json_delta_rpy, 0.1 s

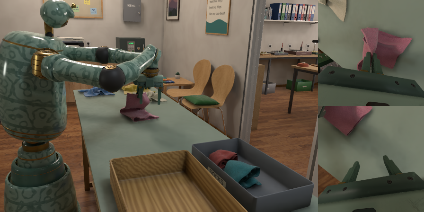R 518 -263 132, 0 2 -100, 94 -35 -1, 70. L 519 -63 114, -8 40 -91, 19 -89 -41, 6. Base. Camera 148 -1454 469, 32 91 -28, 95 -32 2

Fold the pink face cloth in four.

{"left": {"position": {"x": 0.0, "y": 2.0, "z": 0.0}}, "base": {"forward": 0.0, "left": -1.0, "turn_left": 0.0}}
